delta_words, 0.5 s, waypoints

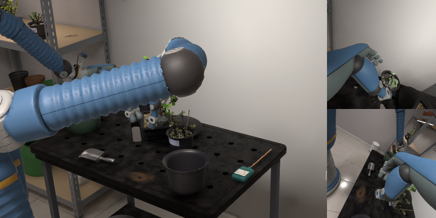R -114 728 1599, -5 100 5, -70 -7 71, 54, tips 27 35 198, 42 115 199, 11 115 199, -18 64 107. L -204 826 2142, 79 57 -23, -28 0 -96, 127, tips 27 1 198, 41 -152 200, 11 -152 200, -18 -65 107. Camera 949, -2 40 92, 100 6 0

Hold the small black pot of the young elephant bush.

R right 0 open 1t500500500i500500500m500500500r500500500 L right 42 down 53 near 12 close 11t500494500i500503500m500506500r499500500
